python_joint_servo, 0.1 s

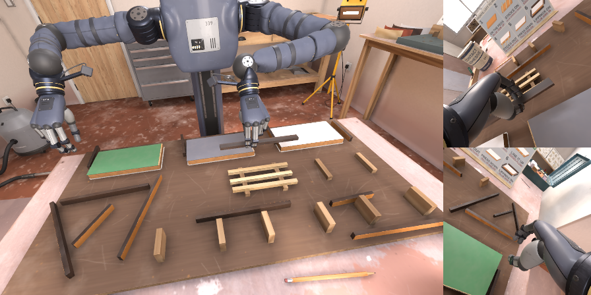R joints 54 88 -58 114 69 -53 32, 491 -426 155, 0 0 -100, 100 0 0, 34, tips 15 22 124, 23 71 125, 6 71 125, -10 40 66, -22 39 60. L joints 80 35 -95 115 38 -80 87, 528 83 102, 5 0 -100, -100 -1 -5, 13, tips 15 -32 124, 23 -60 125, 6 -60 125, -10 -41 57, -22 -41 52. Torso joints 634. Base. Camera 1009 -45 482, -78 7 -63, 14 99 -6
right.servo_j([0.939, 1.542, -1.019, 1.985, 1.201, -0.930, 0.553])
right.gripper.move(0.034)
right.move_thumb(0.015, 0.022, 0.124)
right.move_index(0.023, 0.071, 0.125)
right.move_middle(0.006, 0.071, 0.125)
right.move_ring(-0.010, 0.040, 0.066)
right.move_little(-0.022, 0.039, 0.060)
left.servo_j([1.392, 0.612, -1.651, 2.013, 0.658, -1.403, 1.526])
left.gripper.move(0.013)
left.move_thumb(0.015, -0.032, 0.124)
left.move_index(0.023, -0.060, 0.125)
left.move_middle(0.006, -0.060, 0.125)
left.move_ring(-0.010, -0.041, 0.057)
left.move_little(-0.022, -0.041, 0.052)
torso.move(0.634)
base.move(0.000, 0.000, 0.000)

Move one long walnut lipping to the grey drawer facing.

right.servo_j([0.941, 1.543, -1.017, 1.984, 1.206, -0.933, 0.550])
right.move_ring(-0.010, 0.040, 0.065)
right.move_little(-0.021, 0.039, 0.060)
left.servo_j([1.409, 0.447, -1.640, 1.943, 0.651, -1.476, 1.575])
left.gripper.move(0.000)
left.move_thumb(0.018, -0.060, 0.112)
left.move_index(0.021, -0.045, 0.120)
left.move_middle(0.005, -0.046, 0.119)
left.move_ring(-0.010, -0.043, 0.056)
left.move_little(-0.021, -0.041, 0.051)
torso.move(0.633)
